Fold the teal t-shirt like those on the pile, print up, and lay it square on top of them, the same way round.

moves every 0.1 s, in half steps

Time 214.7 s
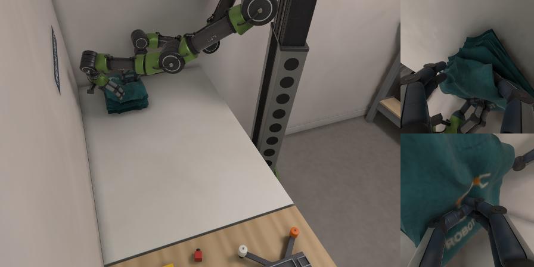C543 R412727583436574478430433476000t500501642i512503645m488502645e516687618 L406724551547587516423532556075t500547645i512454647m488455646e479658526

L512500484501500498500
L511498482501500498500
L511498482501500498500
L511498482
L509498483
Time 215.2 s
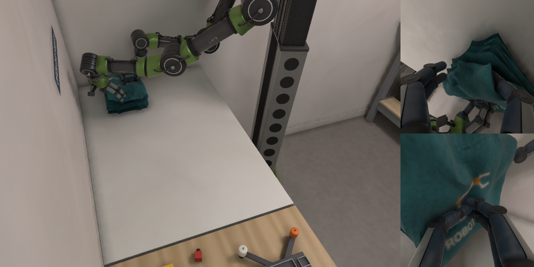C543 R412727583437574478430433476000t500501642i512503645m488502645e516687618 L408724548549586517424532556075t500547645i512454647m488455646e480660524

L510498484
L510500484
L508500485
L507500488
L505500490
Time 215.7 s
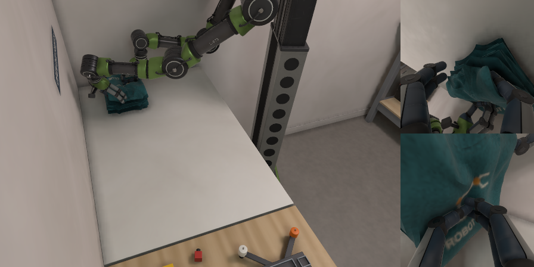C543 R412727583437574478430433476000t500501642i512503645m488502645e516687618 L409723545549586517424532556075t500547645i512454647m488455646e482662523

hold
hold
hold
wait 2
L503498497
L504496493498500499500t500501500
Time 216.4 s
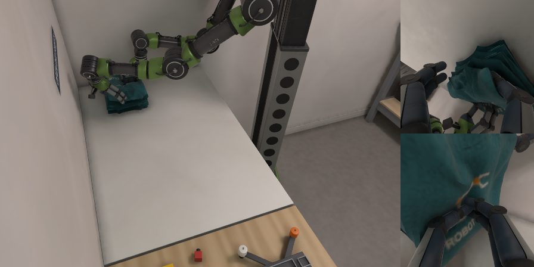C543 R412727583437574478430433476000t500501642i512503645m488502645e516687618 L409724544549586517424532556075t500547645i512454647m488455646e482662523

L505496488
L505496484
L505496484
L507496483
L507496483
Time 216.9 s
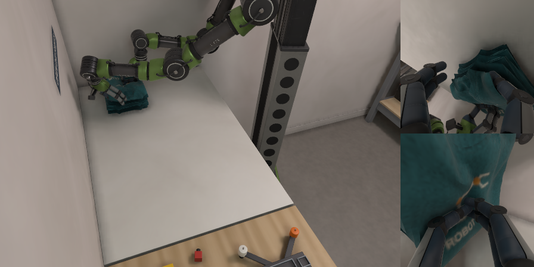C543 R412727583437574478430433476000t500501642i512503645m488502645e516687618 L410723541549586516424533556076t500548645i512454647m488455646e482663521

L507496481501500502500t500499500
L507496481499500502500
L507496481499500502500
L505496482499500502500
L504496480499500504500
